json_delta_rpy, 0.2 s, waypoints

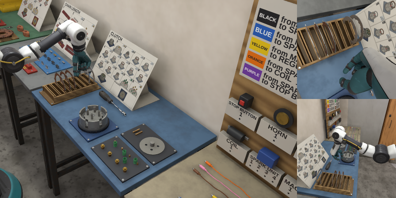R 565 -349 1031, -42 -22 -88, 78 41 -48, 3, tips 15 34 124, 16 60 125, 6 44 74, -10 40 66, -22 39 59. Base. Camera -190 -1542 1852, 61 56 -57, 71 -70 7

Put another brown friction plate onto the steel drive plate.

{"arm": {"position": {"x": -2.5, "y": 23.4, "z": 2.2}, "rotation": {"roll": 10.2, "pitch": -3.9, "yaw": -14.4}, "thumb": {"thumb_x": 0.6, "thumb_y": -0.8, "thumb_z": 0.3}, "index": {"index_x": -0.2, "index_y": -0.1, "index_z": -0.1}, "middle": {"middle_x": -0.1, "middle_y": 0.4, "middle_z": -0.5}, "ring": {"ring_x": -0.1, "ring_y": 0.8, "ring_z": -0.8}, "little": {"little_x": 0.3, "little_y": -0.1, "little_z": 0.0}}}
